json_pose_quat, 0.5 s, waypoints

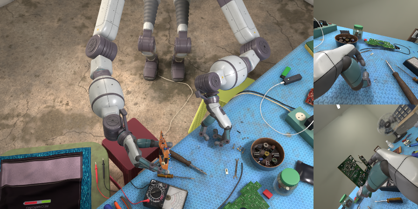R 1138 40 166, 12 99 -5, 97 -10 20, 69, tips 21 -5 154, 21 119 155, 8 49 133. L 985 227 18, 60 -31 -74, -46 -89 -1, 13, tips 25 -35 133, 26 -81 135, 9 -55 93. Camera 1746 44 1397, -56 -3 -83, -6 100 0
{"right": {"position": [1.138, 0.040, 0.166], "rotation": [0.403, -0.492, -0.534, -0.557], "gripper": 0.069, "thumb": [0.021, -0.005, 0.154], "index": [0.021, 0.119, 0.155], "middle": [0.008, 0.049, 0.133]}, "left": {"position": [0.985, 0.227, 0.018], "rotation": [0.083, 0.905, -0.222, 0.352], "gripper": 0.013, "thumb": [0.025, -0.035, 0.133], "index": [0.026, -0.081, 0.135], "middle": [0.009, -0.055, 0.093]}}

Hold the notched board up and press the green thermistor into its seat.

{"right": {"position": [1.138, 0.041, 0.166], "gripper": 0.054, "thumb": [0.022, 0.028, 0.156], "index": [0.023, 0.086, 0.157], "middle": [0.007, 0.049, 0.132]}, "left": {"position": [0.987, 0.229, 0.016], "rotation": [0.070, 0.914, -0.188, 0.354], "gripper": 0.012, "thumb": [0.025, -0.037, 0.133], "index": [0.026, -0.080, 0.134], "middle": [0.009, -0.055, 0.092]}}
